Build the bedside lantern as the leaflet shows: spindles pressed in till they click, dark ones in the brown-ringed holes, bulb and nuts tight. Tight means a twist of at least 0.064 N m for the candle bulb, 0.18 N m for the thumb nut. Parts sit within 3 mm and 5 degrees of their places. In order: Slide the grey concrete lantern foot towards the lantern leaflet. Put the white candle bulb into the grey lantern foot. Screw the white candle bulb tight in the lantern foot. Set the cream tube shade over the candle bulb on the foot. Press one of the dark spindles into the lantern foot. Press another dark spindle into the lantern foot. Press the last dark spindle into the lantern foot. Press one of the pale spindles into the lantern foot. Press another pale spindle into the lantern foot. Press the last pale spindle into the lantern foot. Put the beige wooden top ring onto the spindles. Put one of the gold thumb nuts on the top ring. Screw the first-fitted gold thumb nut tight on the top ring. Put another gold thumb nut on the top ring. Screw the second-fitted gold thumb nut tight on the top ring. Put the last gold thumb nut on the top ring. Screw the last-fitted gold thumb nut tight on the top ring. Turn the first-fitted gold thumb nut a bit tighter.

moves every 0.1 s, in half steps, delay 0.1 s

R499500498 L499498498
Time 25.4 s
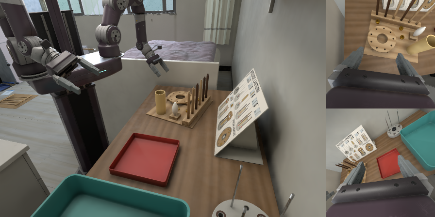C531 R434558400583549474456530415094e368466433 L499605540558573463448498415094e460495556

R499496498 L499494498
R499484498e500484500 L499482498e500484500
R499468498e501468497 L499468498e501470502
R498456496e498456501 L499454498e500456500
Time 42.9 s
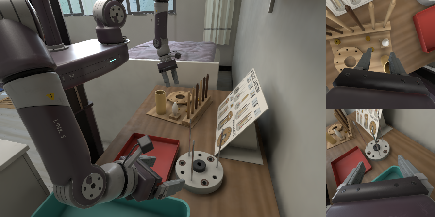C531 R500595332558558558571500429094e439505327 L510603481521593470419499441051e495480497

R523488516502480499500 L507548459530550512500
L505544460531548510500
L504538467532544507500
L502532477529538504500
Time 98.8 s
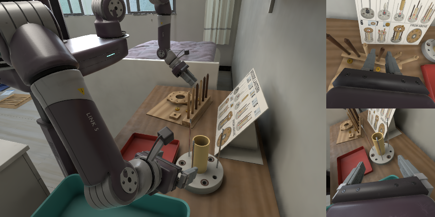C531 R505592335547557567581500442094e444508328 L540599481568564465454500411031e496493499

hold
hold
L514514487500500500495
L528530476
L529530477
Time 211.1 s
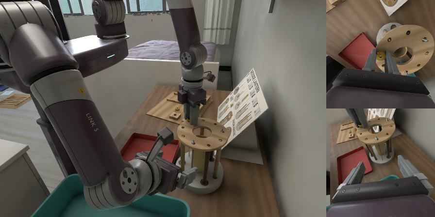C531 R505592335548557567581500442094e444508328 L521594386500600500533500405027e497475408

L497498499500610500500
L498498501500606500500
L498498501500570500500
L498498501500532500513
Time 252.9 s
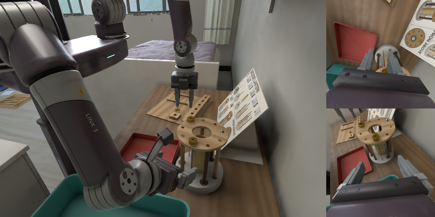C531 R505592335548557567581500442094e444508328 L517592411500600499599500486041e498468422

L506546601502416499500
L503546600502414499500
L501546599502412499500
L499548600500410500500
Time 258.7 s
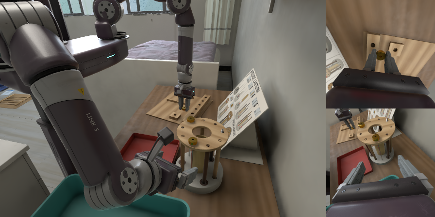C531 R505592335547557567581500442094e444508328 L524626458500600501415500553027e515500457

L522452416497480499500
L516462439500484500500
L509474458500488500500
L507480468498490501500
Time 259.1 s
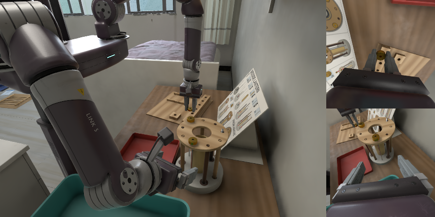C531 R505592335548557567581500442094e444508328 L529617441500600501409500542027e520490442

L508478470498490501500
L508478470498490501500
L504478467497490499500
L505478469500488500500
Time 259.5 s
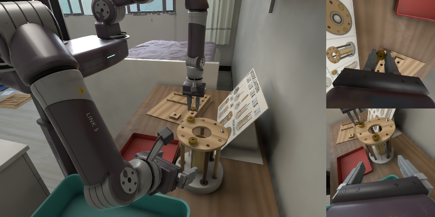C531 R505592335548557567581500442094e444508328 L531612434500600500406500535027e522486437

L505478469501488502500
L507478468501488502500
L511478466501488502500
L514468456503482501500
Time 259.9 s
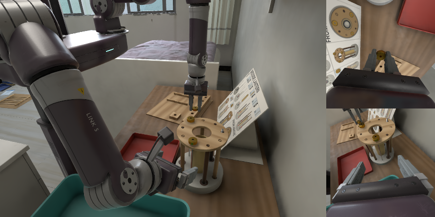C531 R505592335547557567582500442094e445507328 L532608427501600499403501526027e521482431

L517456434504474503500
L522446416503466505500
Re495506504 L523446409505462511500e442488461
L525450408510460511500e437502461
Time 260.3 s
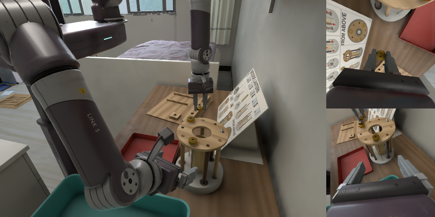C531 R505592335547557567582500442094e445507328 L536600414504600495400505508027e519474423

L528444409514452507500e435504460
L525444404507452501500e445506464
L517460401500454500500e460522468
L515468406499456498500e469530468
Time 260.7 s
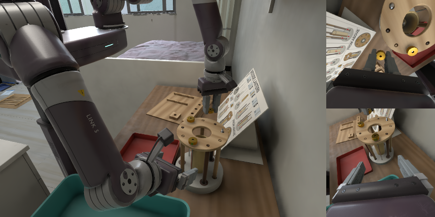C531 R505593335548557567581500442094e444508328 L541591394500600501403500477027e510474414

L514474414500458500500
L512484423498462501500
L510494438497468499500
L505502460497478499500
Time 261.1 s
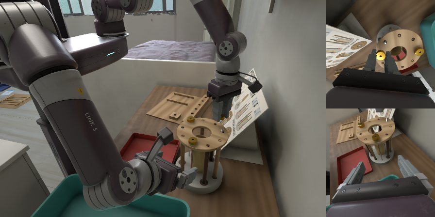C531 R505592335548557567581500442094e444508329 L544585375499600501414500448027e505480407

L501502484
hold
L497498504500500500500
L499498503
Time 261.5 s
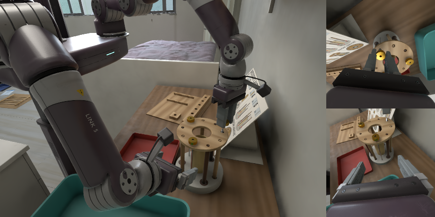C531 R505592335548557567581500442094e444508329 L545586369500600500420500440027e505484404

hold
hold
hold
hold
L498498505
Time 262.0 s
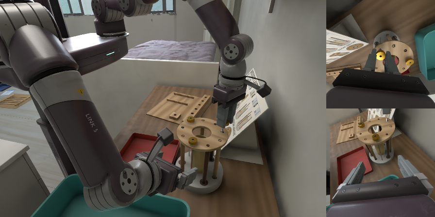C531 R505592335548557567581500442094e444508329 L545586369499600500420500440027e505484404

hold
hold
hold
L497510504
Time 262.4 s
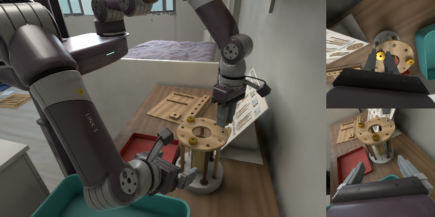C531 R505592335548557567581500442094e444508329 L545586369499600500420500440027e505484405

L497520504
L497522504
L499516503
L499512503
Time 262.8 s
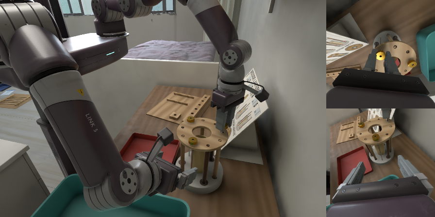C531 R505592335548557567581500442094e444508329 L545590370499600500420500440027e506486404

L497510504
L497510504
L498512501
hold
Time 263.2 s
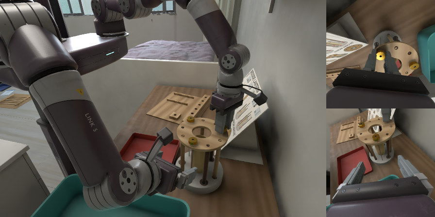C531 R505592335548557567581500442094e444508329 L544593370499600500420500440027e506488404

hold
L500500500500500500500
hold
hold
L500500500500546500500
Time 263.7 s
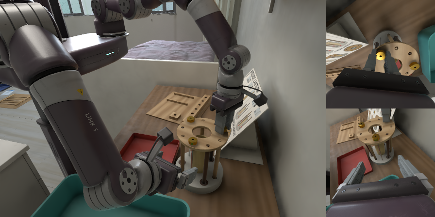C531 R505592335548557567581500442094e444509329 L544593370499600501420500440027e506489404

L500500500500592500500
L500500500498610501500
L500500500498612501500
L500500500498612501500
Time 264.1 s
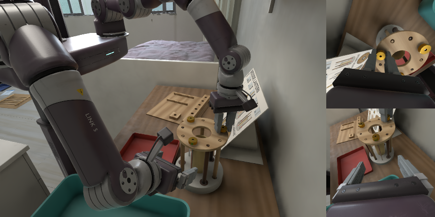C531 R505592335548557567581500442094e444509329 L544593370499600501400499499027e506489404

L500500500498612501500
L498500501498614501500
L498500501499614503500
L498500501501612502500
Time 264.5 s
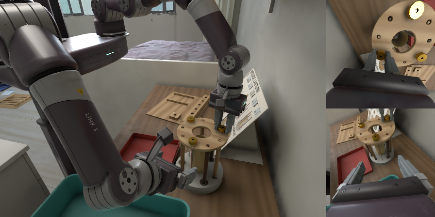C531 R505592335548557567581500442094e444509329 L544593370500600501432499573027e506489403

L498500501501612502500
L498500501501612502500
L498500501501612502500
L498500501501614502500
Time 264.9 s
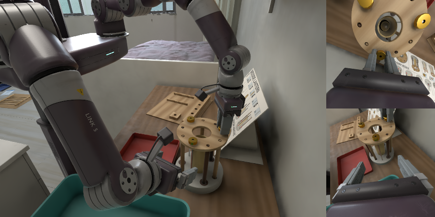C531 R505592335548557567581500442094e444509329 L544593370499600501507499600027e506489403

L498500501501614502500
L498500501498614501500
L498500501498612501500
L498500501500612500500
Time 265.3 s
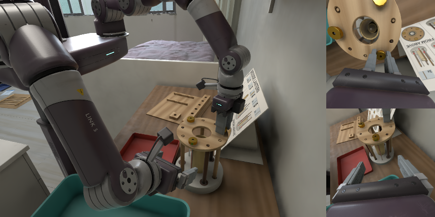C531 R505592335548557567581500442094e444509329 L544593370499600501578500562027e506489403

L498500501501614502500
L498500501501614502500
L498500501498612501500
L498500501498612501500
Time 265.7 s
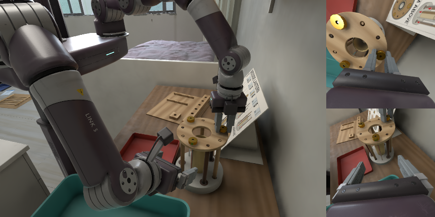C531 R505592335548557567581500442094e444509329 L544593370500600502599501484026e506489403

L500500500501612502500
L500500500501612502500
L500500500498612501500
L500500500498612501500
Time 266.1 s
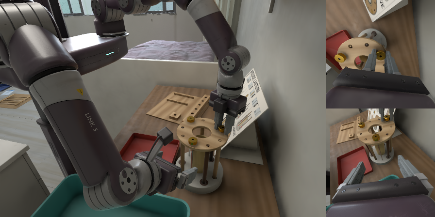C531 R505592335548557567581500442094e444509329 L544593370500600502555501417026e506489403

L500500500498612501500
L500500500498612501500
L500500500500604500500
L500500500500570500500
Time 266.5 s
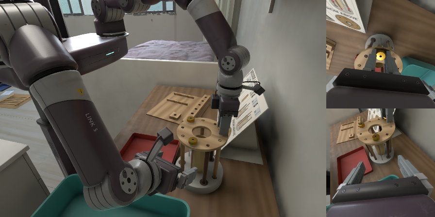C531 R505592335548557567581500442094e444509329 L544593370500600501476501403026e506489403

L500500500500526500512
L500500500500464500500
L498500501500414500500
L497498504500392500500
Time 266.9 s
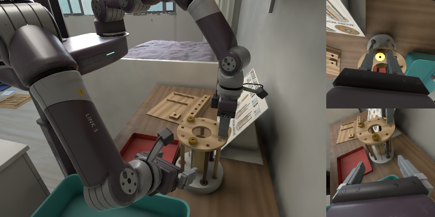C531 R505592335548557567581500442094e444509329 L545594369500600501476501403038e506489403

L497496504499390498500
L499496503501390497500
L499498503502388499500
L499498503500388500500
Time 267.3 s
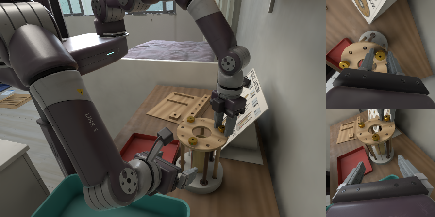C531 R505592335548557567581500442094e444508329 L545593370500600501554501416038e506489403

L499498503500388500500
L499498503502388499500
L497498504502390499500
L496498502499390498500
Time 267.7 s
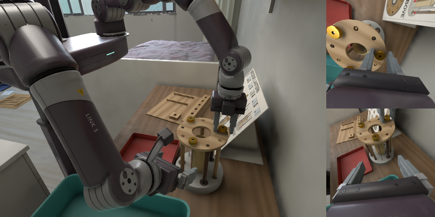C531 R505592335548557567581500442094e444508329 L545593370499600502599501484038e506489403

L498498501499388498500
L499498503502388499500
L499498503502390499500
L497500504499390498500
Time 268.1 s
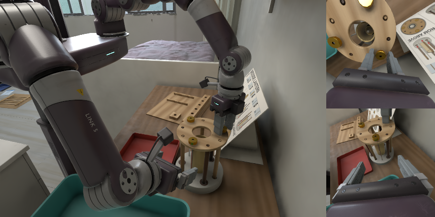C531 R505592335548557567581500442094e444508329 L545593370499600502579500561038e506489403

L498498501499388498500
L498496501500388500500
L499498503500390500500
L499498503499390498500
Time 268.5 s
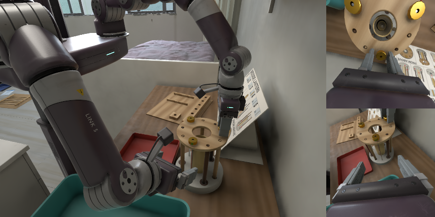C531 R505592335548557567581500442094e444508329 L544593370499600501508499600038e506489403

L499498503501388497500
L496498502501388497500
L496498502499390498500
L499498503499390498500
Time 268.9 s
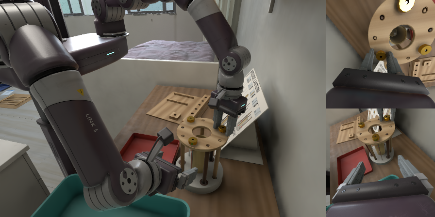C531 R505592335548557567581500442094e444508329 L544593370499600501432499574038e506489403

L499498503500388500500
L499498503500388500500
L499498503499390498500
L499498503501388497500
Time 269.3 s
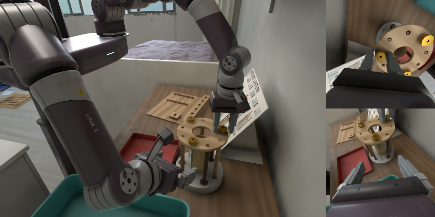C531 R505592335548557567581500442094e444508329 L545593370499600501400499500038e506489403

L498498501502396499462
L498498501500430500500
L499498503499468498500
hold
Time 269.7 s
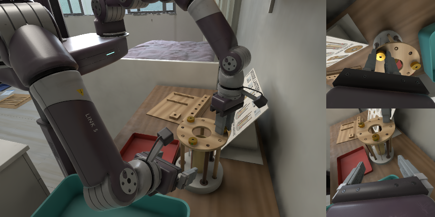C531 R505592335548557567581500442094e444508329 L545593370499600501419500441027e506490403

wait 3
L499498503500500500500
hold
hold
L499498503500546500500
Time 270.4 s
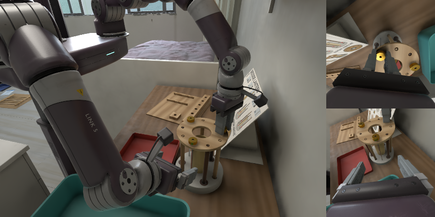C531 R505592335548557567581500442094e444508329 L545593370499600501420500440026e506489403

L499498503500592500500
L499498503498610501500
L499498503499610503500
L499498503501612502500
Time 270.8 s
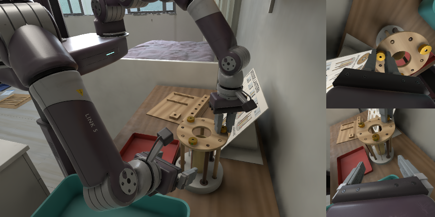C531 R505592335548557567581500442094e444508329 L544593370500600501400500500026e506489403

L499498503501612502500
L499498503499610503500
L499498503499612503500
L501498502501612502500
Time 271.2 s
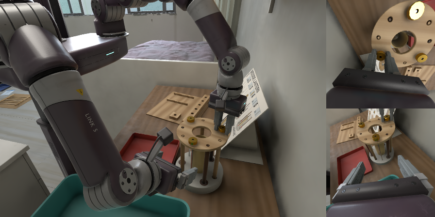C531 R505592335548557567581500442094e444508329 L544593370499600501432499573026e506489403

L501498502501610502500
L501498502501610502500
L501498502500612500500
L501498502500612500500
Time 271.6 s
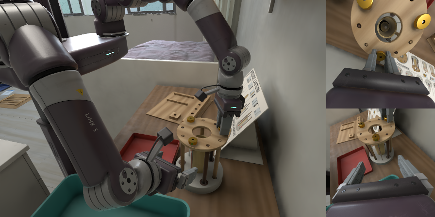C531 R505592335548557567581500442094e444509329 L544593370499600501508499600026e506490403

L501498502498612501500
L502498499498612501500
L502498499500612500500
L500498500498610501500
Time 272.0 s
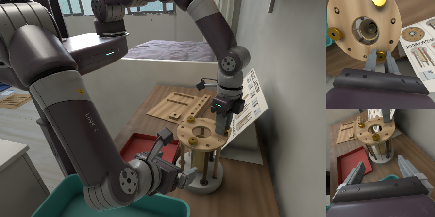C531 R505592335548557567581500442094e444509329 L544594370499600502579500561026e506490403

L500498500498610501500
L500498500501612502500
L499498498501612502500
L499498498499612503500
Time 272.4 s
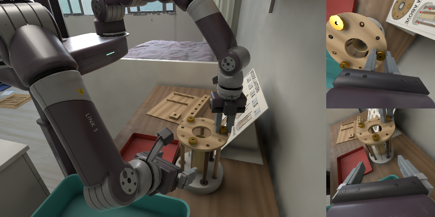C531 R505592335548557567581500442094e444509329 L544594370500600502599501483026e506490403

L499498498498612501500
L499498498498610501500
L497498499499610503500
L497498499499612503500
